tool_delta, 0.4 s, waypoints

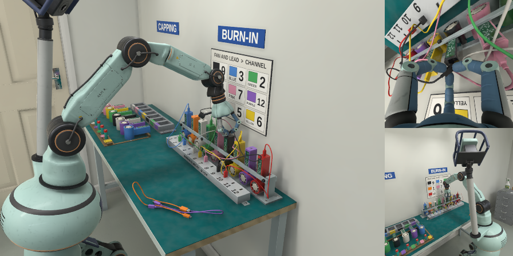R 155 511 1224, 30 95 -11, 53 -6 85, 13, tips 0 -14 132, 14 8 131, -11 8 132. Base. Camera 683, 0 37 93, 100 1 0

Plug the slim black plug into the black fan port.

R495502506506490499487t500503498i497499498m504496497 B500500500
